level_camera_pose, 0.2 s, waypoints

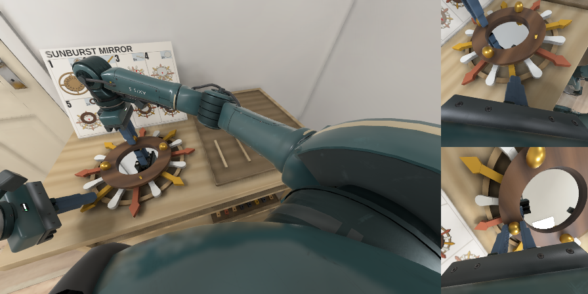R -300 336 371, -1 100 0, 18 0 -98, 24. L -328 351 164, 33 70 64, 67 30 -67, 0. Base. Head -37 46. Camera 1187, 0 72 70, 100 0 0
R425584343499600500518500402024 L418588291533570564567530433000 B500500500 E500500

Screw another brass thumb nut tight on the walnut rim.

R425584343499600500518500402014 L418589291533570563567530432000
